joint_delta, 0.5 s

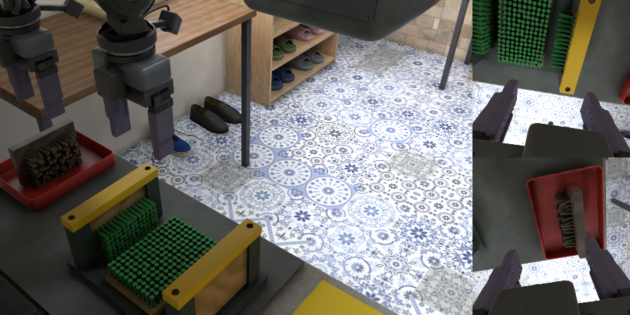R joints -39 132 29 128 -57 14 157, 383 -303 1084, 0 0 -100, 0 -100 0, 75. L joints 126 -5 -117 106 -51 26 -159, 372 -70 1106, 0 0 -100, 0 -100 0, 75. Torso joints 503. Base. Camera 726 388 1488, -62 -51 -60, -63 78 -1

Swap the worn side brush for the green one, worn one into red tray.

done
